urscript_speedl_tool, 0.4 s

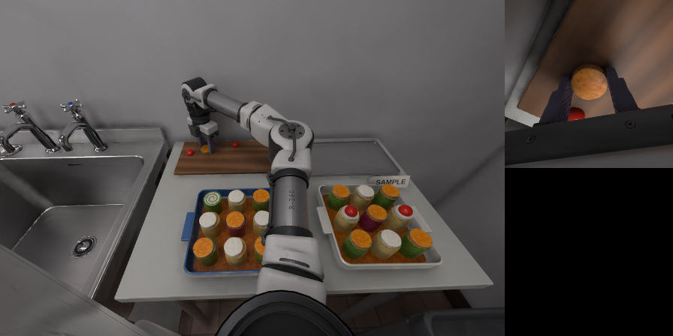R -174 485 595, 0 100 0, 77 0 -64, 43. Base. Head 22 45. Camera 509, 0 71 71, 100 0 0

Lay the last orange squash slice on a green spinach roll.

speedl(in_tool([-0.016, 0.023, -0.100, 0.00, 0.00, 0.00]), a=5)
rq_move(160)
set_base([0.000, 0.000, 0.000])
set_head([0.00, 0.00])
